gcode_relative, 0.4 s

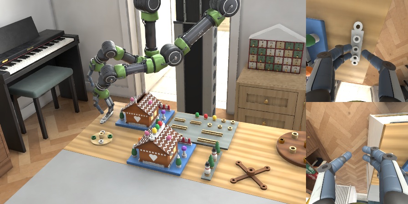R 384 -445 114, 17 -12 -98, -3 99 -13, 25, tips 0 -21 146, 12 21 147, -12 21 147. L 527 -307 38, 0 7 -100, 5 -100 -7, 22, tips 0 20 145, 12 -20 146, -12 -19 146. Base. Camera 1863 635 951, -79 -39 -48, -41 91 -7

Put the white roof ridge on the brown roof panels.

T1 G91 G1 X0.0 Y0.0 Z0.0 A0.0 B0.0 C0.0 S25.3
T2 G91 G1 X0.5 Y0.1 Z-11.3 A0.0 B0.0 C0.0 S22.0
T2 M100 (thumb) 0.0 1.0 0.1
T2 M100 (middle) 0.0 -0.1 1.1
